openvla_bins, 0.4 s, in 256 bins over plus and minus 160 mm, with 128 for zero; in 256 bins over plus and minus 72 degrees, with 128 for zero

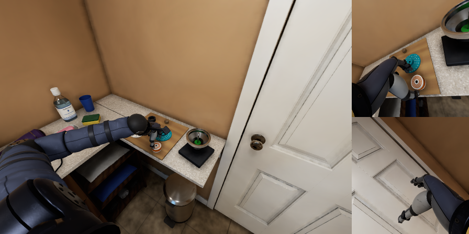R 588 42 145, 35 -59 73, 92 7 -38, 96, tips 15 -12 123, 21 106 124, 4 106 125, -13 107 122, -28 104 102. L -98 116 714, 0 78 62, -24 61 -76, 61, tips 15 -9 124, 23 -85 126, 7 -85 125, -10 -40 66, -22 -39 60. Base. Head 33 38. Camera 596, 0 -79 -61

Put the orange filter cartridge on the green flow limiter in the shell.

128 128 128 128 128 128 255 128 128 128 128 128 128 128 128 128 128 128 128 128 128 128 128 147 142 129 127 127 162 128 128 128 128 128 128 128 128 128 128 128 128 128 128 128 128 128 128 128 128
